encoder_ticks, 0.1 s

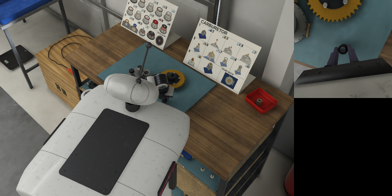R joints -80 90 85 135 106 86 112, 649 92 58, 35 8 -93, 22 -98 0, 29. Torso joints 638. Base. Camera -473 -418 1447, 58 32 -75, 44 -90 -4
1137,3067,3013,3584,3252,3025,3328,29,638,0,0,2048

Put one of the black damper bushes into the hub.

1139,3093,2939,3554,3182,3057,3351,0,640,0,0,2048
